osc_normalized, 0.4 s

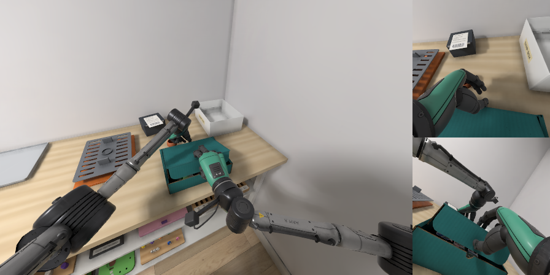R 482 -25 116, 75 22 -63, 60 17 78, 33, tips 15 22 124, 24 70 126, 6 70 125, -10 41 65, -22 40 58. L 678 25 58, 19 -39 -90, -71 -69 15, 16, tips 15 -31 124, 24 -63 126, 6 -62 125, -10 -40 66, -22 -39 59. Base. Head -6 30. Camera 150 -9 479, 79 -9 -61, -10 -99 1

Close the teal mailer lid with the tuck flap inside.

[0.019, 0.006, -0.001, 0.000, 0.000, 0.000, 0.28, 0.002, -0.023, 0.002, 0.001, 0.017, 0.002, 0.000, 0.019, 0.007, 0.000, -0.006, 0.010, 0.000, 0.000, 0.000, 0.000, 0.000, 0.000, 0.000, 0.000, 0.000, 0.58, 0.000, 0.000, 0.000, 0.000, 0.000, 0.000, 0.000, 0.000, 0.000, 0.000, 0.000, 0.000, 0.000, 0.000, 0.000, 0.000, 0.000, 0.000, 0.000, 0.000]
